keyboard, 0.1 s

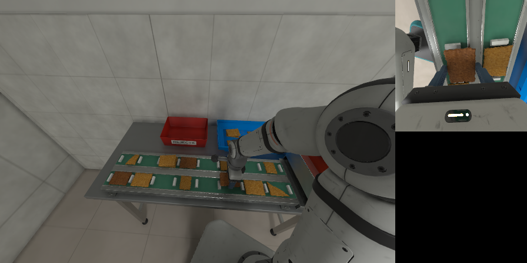R 155 600 303, 0 100 0, 7 1 100, 69. Base. Head 29 44. Camera 686, 0 69 72, 100 0 0

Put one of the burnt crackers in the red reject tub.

> a10 r5 w21 x2
